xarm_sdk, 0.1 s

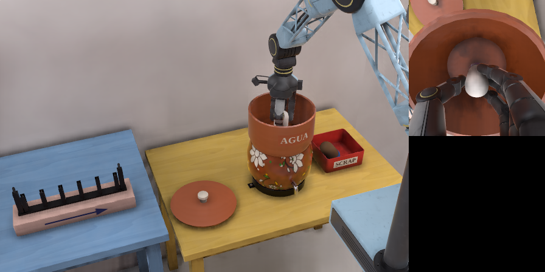R 676 146 283, 0 0 -100, 85 -53 0, 44, tips 0 -34 175, 30 8 178, 0 33 177, -30 16 178. Camera -663 785 1286, 78 -21 -59, -29 -96 -5
arm.set_servo_cartesian([676.4, 146.4, 282.9, 180.0, 0.0, 58.2])
arm.set_gripper_position(243)
arm.move_thumb(0.0, -34.3, 175.3)
arm.move_index(30.3, 8.0, 178.0)
arm.move_middle(0.0, 32.6, 177.3)
arm.move_ring(-30.3, 15.8, 177.7)

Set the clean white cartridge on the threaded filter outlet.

arm.set_servo_cartesian([677.3, 145.4, 283.8, 180.0, 0.0, 32.2])
arm.set_gripper_position(160)
arm.move_thumb(0.0, -13.5, 168.9)
arm.move_index(30.3, -0.2, 174.1)
arm.move_middle(0.0, 21.9, 174.6)
arm.move_ring(-30.3, 4.2, 173.2)
